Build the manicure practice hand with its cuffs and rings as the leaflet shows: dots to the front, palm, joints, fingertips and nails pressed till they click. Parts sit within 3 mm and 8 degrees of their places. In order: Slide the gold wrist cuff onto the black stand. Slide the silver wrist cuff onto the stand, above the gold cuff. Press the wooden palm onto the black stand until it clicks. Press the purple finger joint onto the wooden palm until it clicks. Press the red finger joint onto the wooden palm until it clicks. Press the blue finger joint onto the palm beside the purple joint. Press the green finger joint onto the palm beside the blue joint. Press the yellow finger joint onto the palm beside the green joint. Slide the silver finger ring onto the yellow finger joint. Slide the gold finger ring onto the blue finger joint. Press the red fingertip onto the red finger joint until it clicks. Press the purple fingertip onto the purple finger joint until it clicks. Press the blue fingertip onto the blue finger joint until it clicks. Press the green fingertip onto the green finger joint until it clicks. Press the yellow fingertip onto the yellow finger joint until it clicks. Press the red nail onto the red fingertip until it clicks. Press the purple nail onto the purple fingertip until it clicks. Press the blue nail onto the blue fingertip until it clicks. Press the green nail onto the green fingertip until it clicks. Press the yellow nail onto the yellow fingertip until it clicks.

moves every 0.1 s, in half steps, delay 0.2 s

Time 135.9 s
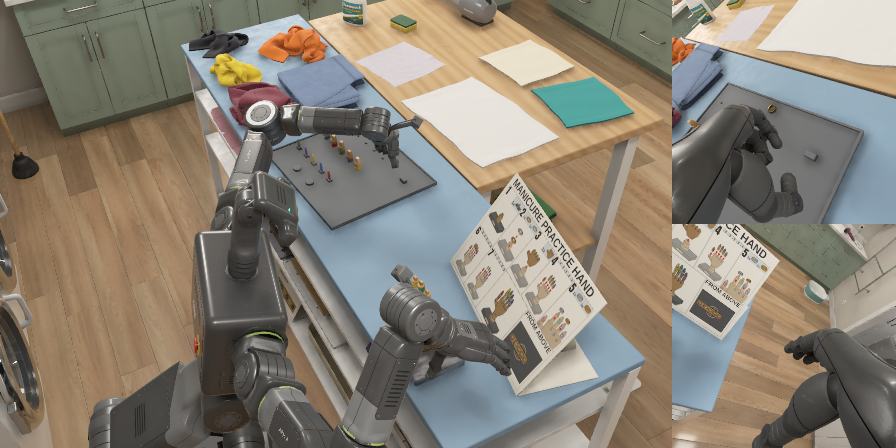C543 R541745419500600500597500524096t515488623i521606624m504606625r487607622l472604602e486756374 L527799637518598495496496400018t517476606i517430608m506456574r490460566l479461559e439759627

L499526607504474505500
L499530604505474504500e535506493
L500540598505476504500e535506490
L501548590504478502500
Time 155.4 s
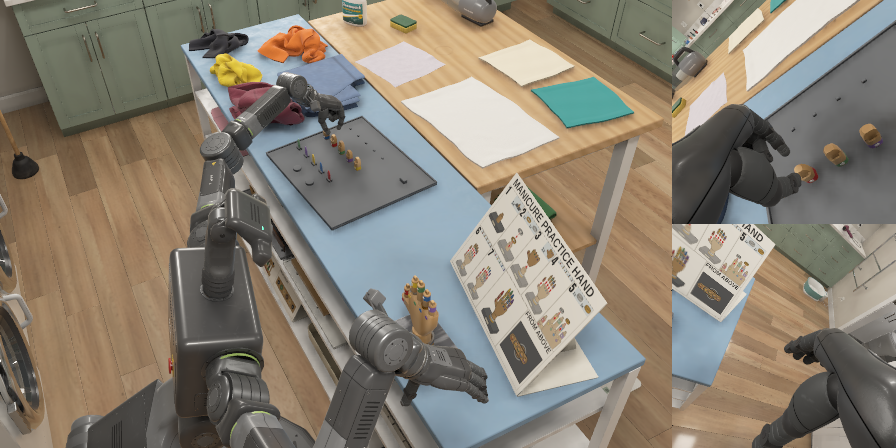C543 R530745406500600500597500524096t515488623i521606624m504606625r487607622l472604602e475756361 L481808688506600503414507450012t515472625i515434625m507456575r490460566l479462560e407777619

L499496496
L499500496
L500508497
L502516496
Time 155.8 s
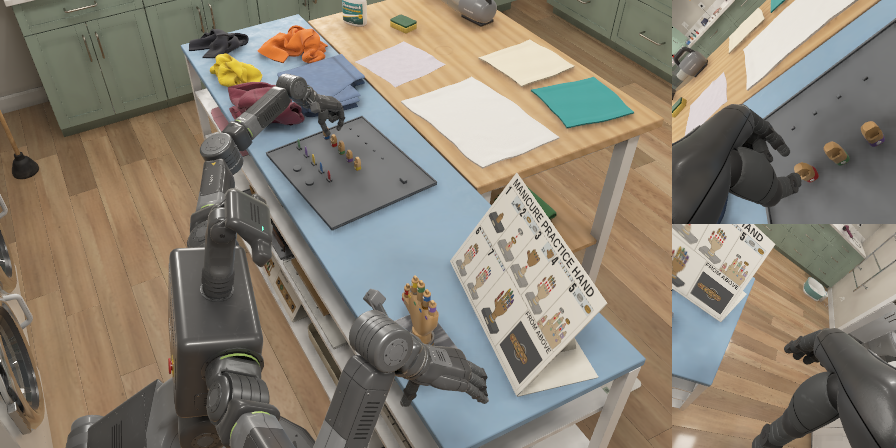C543 R530745406500600500597500524096t515488623i521606624m504606625r487607622l472604602e475756361 L481808688506600503414507450012t515472625i515434625m507456575r490460566l479462560e406777619

L501520494
L499520496t500496500i500503500
L499512498t500494500i500505500
L499504498t500494500i500505500
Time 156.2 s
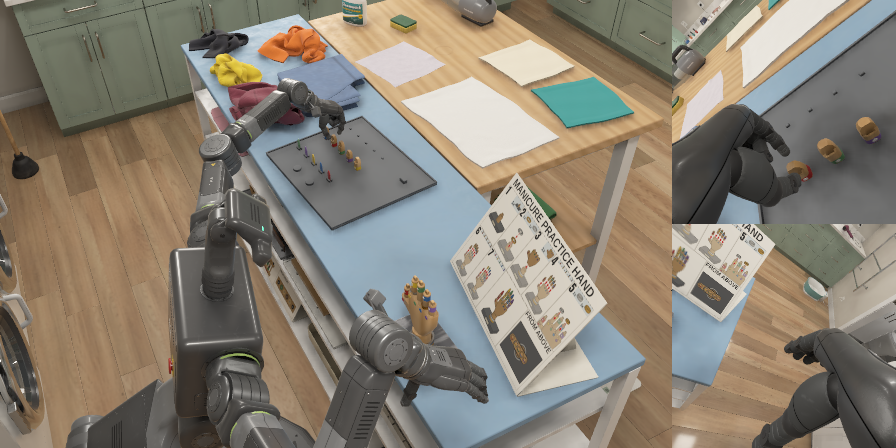C543 R530745406500600500597500524096t515488623i521606624m504606625r487607622l472604602e475756361 L481813687506600503414507450011t515472625i515435625m507456575r490460566l479462560e405779619

L499500498t500494500i501505500
Lt500495500i501505500
L499498498t500494500i501505500
Lt500497499i500502499
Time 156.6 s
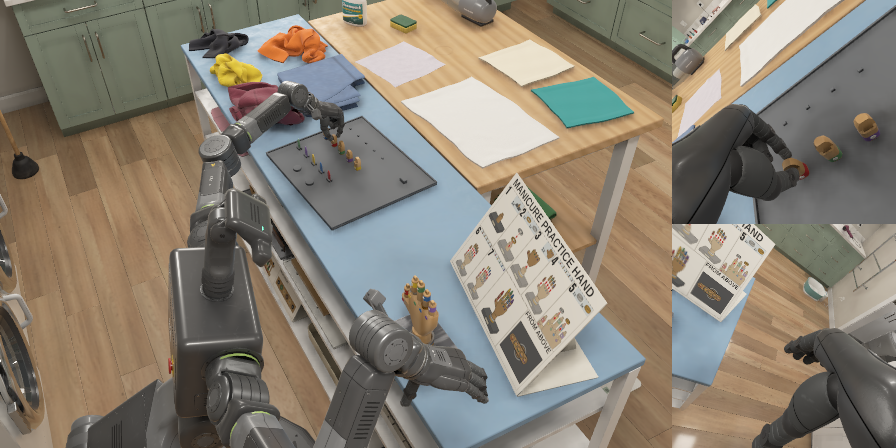C543 R530745406500600500597500524096t515488623i521606624m504606625r487607622l472604602e475756361 L481814687506600503414507450002t515465625i516441626m507456575r490460566l479462560e405779619

Lt501493497i501506497m500500498r500500499l500499499
L499496498t501489496i501511496m500500497r500500497l501500497
L499478498t501487496i502512496m500500497l501500497
L501456494t501488496m500500497r500500497l501499497
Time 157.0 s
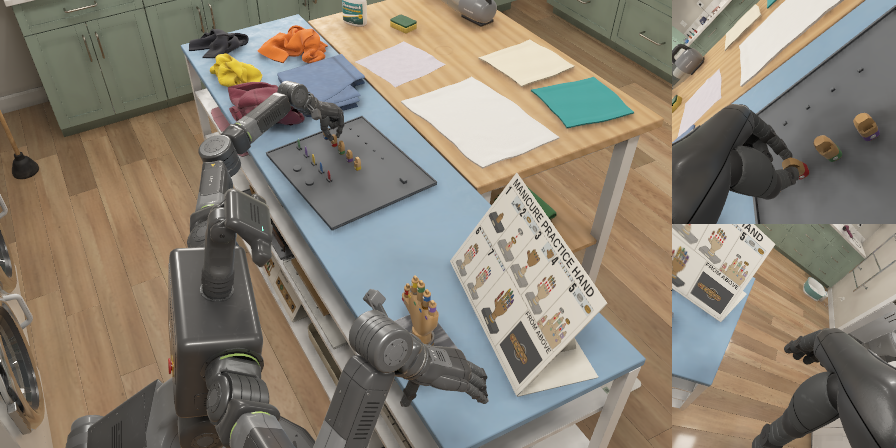C543 R530745406500600500597500524096t515488623i521606624m504606625r487607622l472604602e475756361 L481814687506600503414507450000t515464624i516442625m507456573r490460565l479461558e405779619

L506432475m500500497r500500497l501500497
L512418450m500500497r500500497l500500498
L515424425m500500497r500500497l500500498
L518442405500502500500
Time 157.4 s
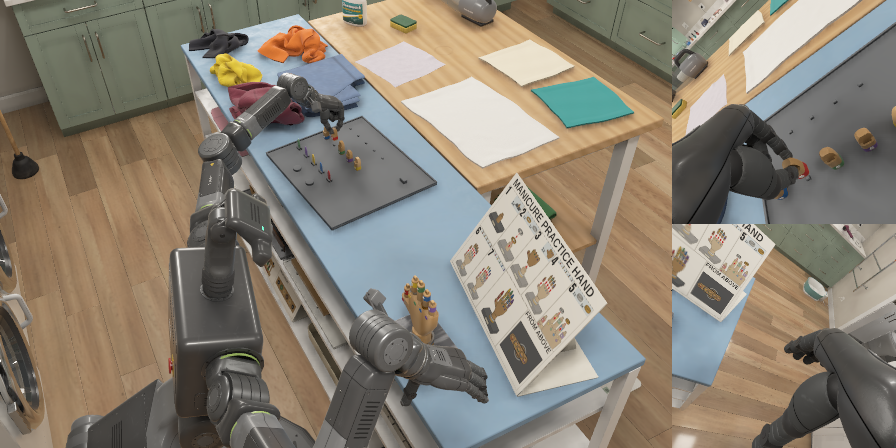C543 R530745406500600500597500524096t515488623i521606624m504606625r487607622l472604602e475756361 L483802683507600504414507450000t515464624i516442625m507456569r490460561l479461555e405777618

L522460394m500500497r500499497l500499498
L526470389498502501500
L524478388498502501500m500500497l500499498
L525480385m500500497r499499499l500499499
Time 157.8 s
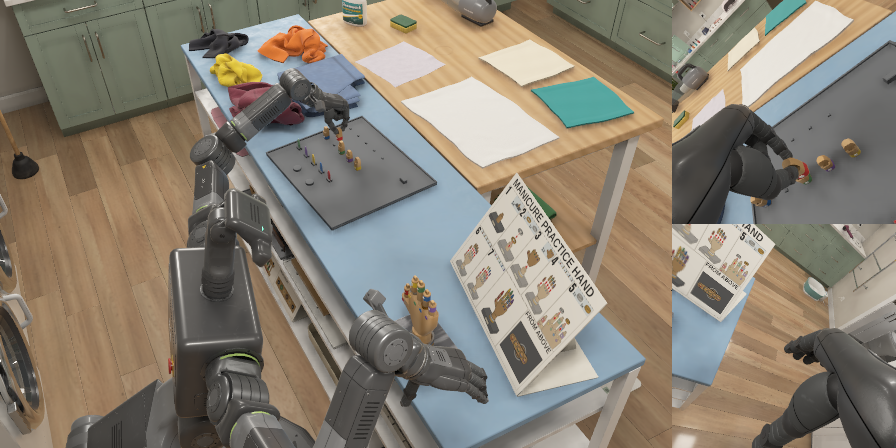C543 R530745406500600500597500524096t515488623i521606624m504606625r487607622l472604602e475756361 L487792662507600504414508450000t515464624i516442625m507456566r490459558l479460552e400779618

L524482388498502501500
L524480388
L526480386498504501500m500499500r500499499l500499499
Re498500501 L526480386e521478501
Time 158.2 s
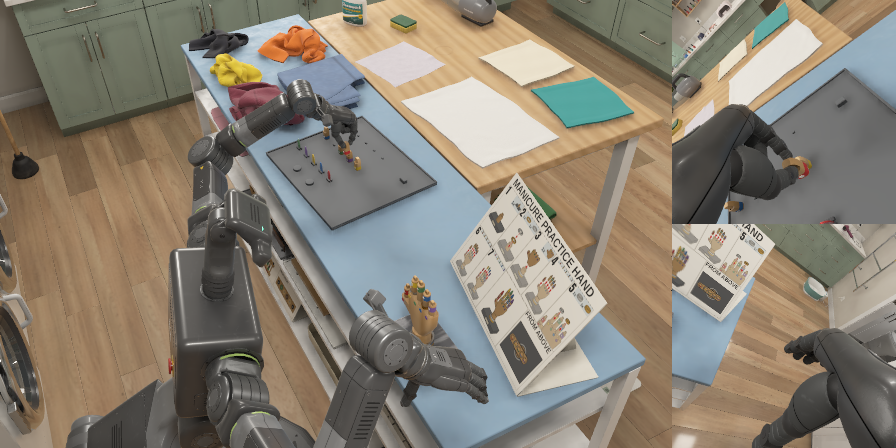C543 R530745406500600500597500524096t515488623i521606624m504606625r487607622l472604602e475756361 L493789638506600504413507451000t515464624i516442625m507456563r490458557l478459551e400778618

L526482386
L523478386
L525480385500502500500
L526480389
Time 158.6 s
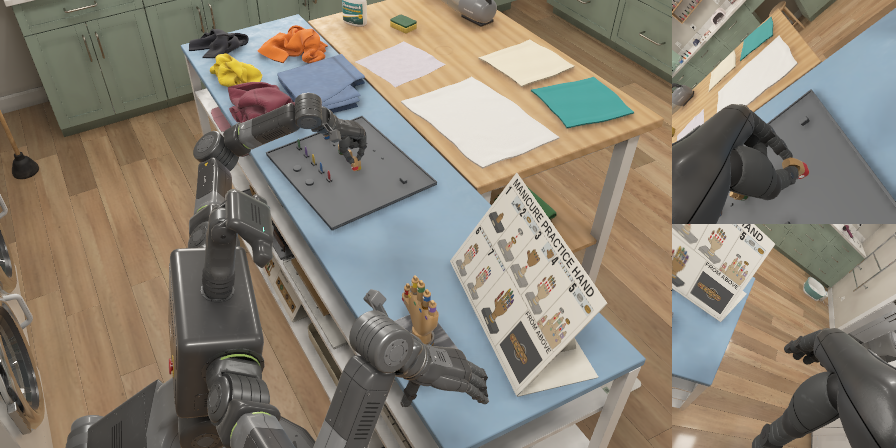C543 R530745406500600500597500524096t515488623i521606624m504606625r487607622l472604602e474756361 L499785615506600504412507452000t515464624i516442625m507455563r490458556l478458551e405773618

L524480390
L524480388498502501500
L524480390e563450484
L524480388499504498500e567446476
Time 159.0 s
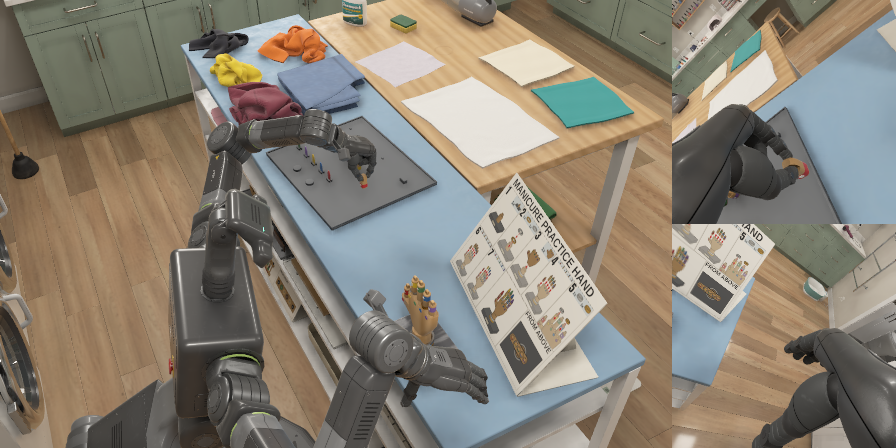C543 R530745406500600500597500524096t515488623i521606624m504606625r487607622l472604602e474756361 L504781594506600504412507453000t515464624i516442625m507455563r490458556l478458551e414768617

L524480388e570444469
L523482389
L523480392498502501500
L523480389
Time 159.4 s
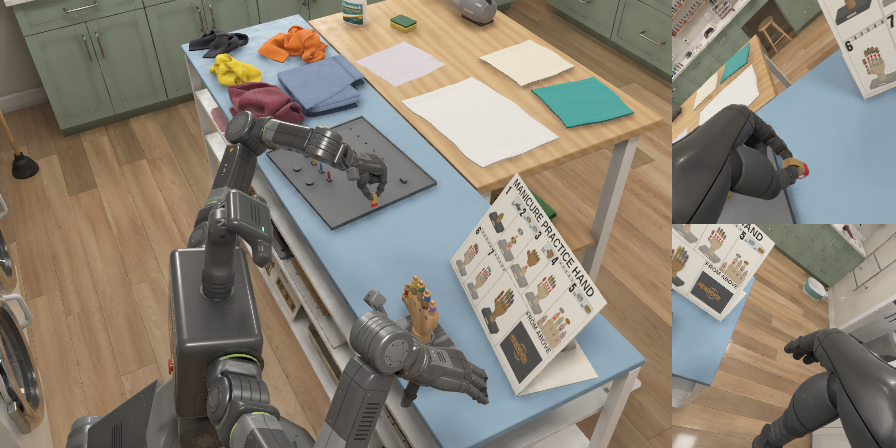C543 R530745406500600500597500524096t515488623i521606624m504606625r487607622l472604602e474756361 L510777567507600504411508455000t515464624i516442625m507455563r490458556l478458551e433754610

L523480389500502500500e575446437
L524480390e570448431
L523480392e567452426
L523482392499502498500e564460420
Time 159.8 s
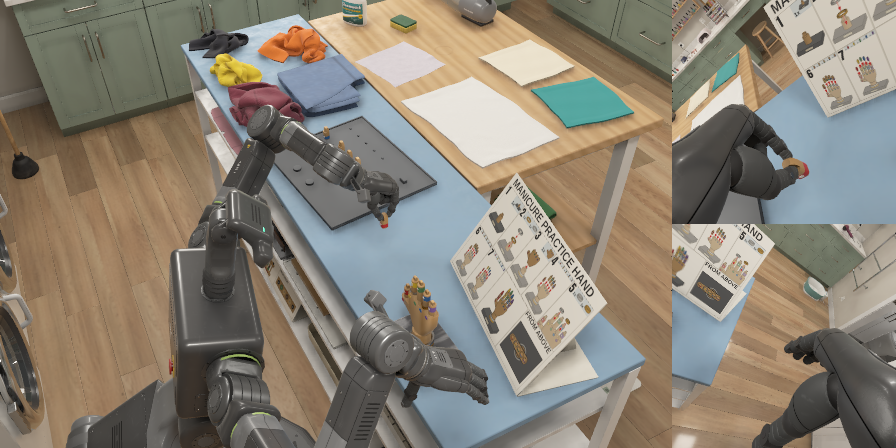C543 R530745405500600500597500524096t515488623i521606624m504606625r487607622l472604602e474756361 L516773544506600504411507455000t515464624i516442625m507455563r490458556l478458551e449743597

L524482390e559464416
L524484393500502500500e554468410
L523486392
L521496396499502498500
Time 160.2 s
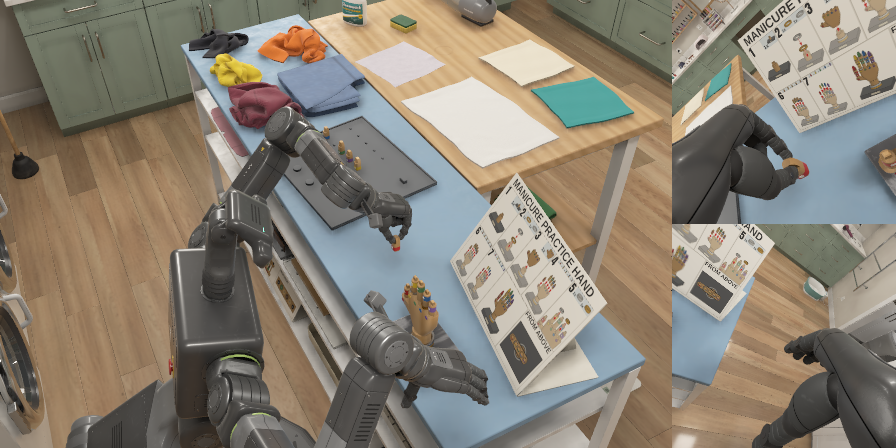C543 R530745405500600500597500524096t515488623i521606624m504606625r487607622l472604602e474756361 L521770521506600504410507456000t515464624i516442625m507455563r490458556l478458551e462735579

L517512421t502488496r500499500
L511522449
L503516478
L498506494
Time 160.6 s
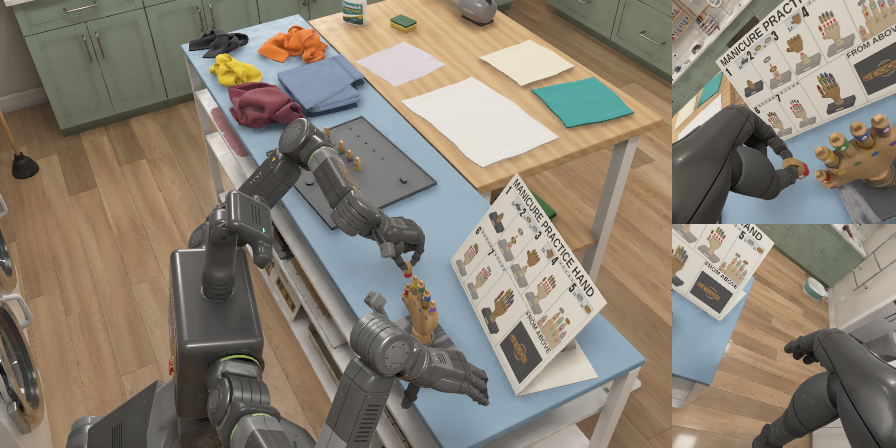C543 R530745405500600500597500524096t515488623i521606624m504606625r487607622l472604602e474755361 L525771504506600504410507457000t515464624i516442625m507455563r490457556l478458551e469733566

L497498502
hold
L497498502500502500500
L496500501500504500500
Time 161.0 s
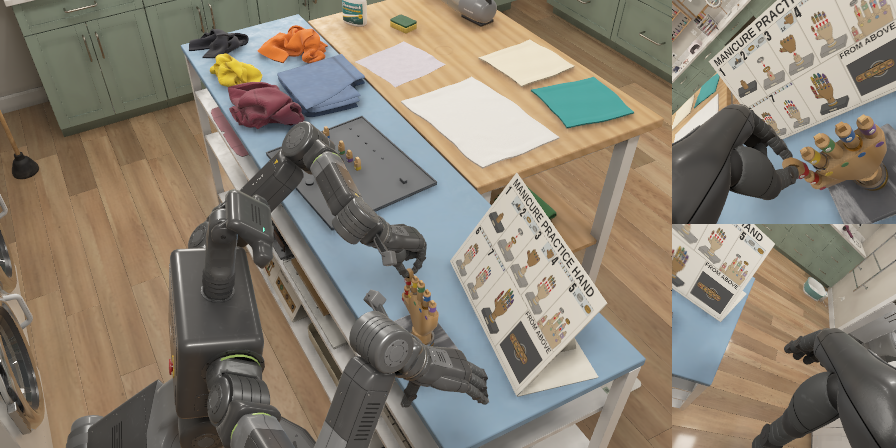C543 R530745406500600500597500524096t515488623i521606624m504606625r487607622l472604602e474755361 L525773502507600503410507457000t515464624i516442625m507455563r490457556l478458551e471734564

L494502502500504500500
L494504502
L496506501
L497508502
